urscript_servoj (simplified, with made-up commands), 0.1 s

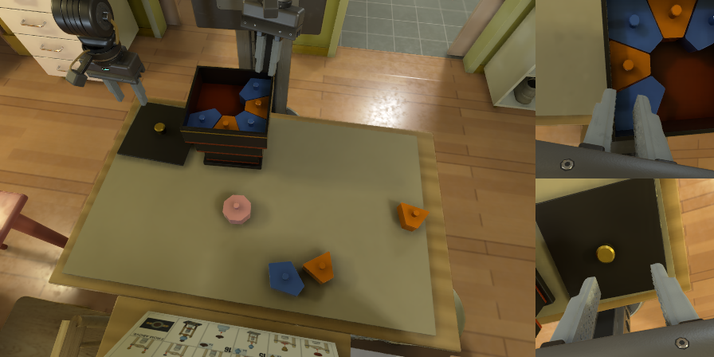R joints 128 41 -119 131 -70 19 3, 413 -278 154, 0 0 -100, -11 -99 0, 50. L joints 134 10 -93 134 -69 14 22, 385 43 248, 34 -10 -93, -28 -96 0, 18. Torso joints 640. Base. Camera 884 85 696, -46 -3 -89, -8 100 1
right: servoj([2.2422, 0.7175, -2.0841, 2.2899, -1.2153, 0.3393, 0.0468])
right: rq_move(139)
left: servoj([2.3399, 0.1681, -1.6318, 2.3354, -1.2015, 0.2422, 0.3835])
left: rq_move(213)
set_torso([0.640])
set_base([0.000, 0.000, 0.0000])

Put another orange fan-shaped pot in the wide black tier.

right: servoj([2.2425, 0.7170, -2.0836, 2.2918, -1.2152, 0.3388, 0.0489])
left: servoj([2.2940, 0.3116, -1.7034, 2.3354, -1.2035, 0.2297, 0.1991])
left: rq_move(185)
set_base([0.000, 0.000, 0.0001])
